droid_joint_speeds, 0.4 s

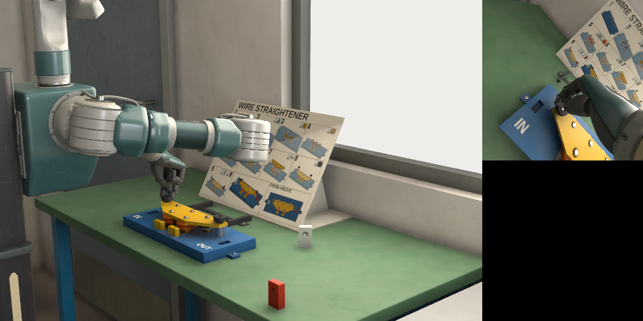R joints 80 15 -95 124 40 -90 93, 397 127 79, 0 1 -100, 95 30 1, 0, tips 17 68 112, 25 47 123, 5 61 128, -10 43 56, -22 42 51. Torso joints 663. Base. Camera -573 -1427 602, 60 76 -23, 78 -62 -2

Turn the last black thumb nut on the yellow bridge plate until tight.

[0.00, 0.00, 0.00, 0.00, 0.00, 0.00, 0.00, 1.00, -0.011, -0.064, 0.031, 0.011, 0.037, 0.009, 0.000, 0.045, 0.018, 0.001, -0.001, 0.008, 0.001, -0.002, 0.005, 0.000, 0.000, 0.000, 0.000]
